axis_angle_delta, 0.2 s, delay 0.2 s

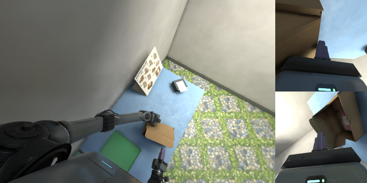R 189 -190 1033, 90 3 -43, -42 32 -85, 0. L 389 -82 883, 20 -32 -92, 98 11 18, 0. Base. Camera 209 28 1877, 32 18 -93, 49 -87 0

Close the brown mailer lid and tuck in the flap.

right position: -0.5 2.7 0.6; rotation: 0.80 0.30 -0.53 35.4
left position: -0.1 0.1 -0.2; rotation: 0.03 -1.00 -0.01 1.3
base: 0.0 0.0 0.0
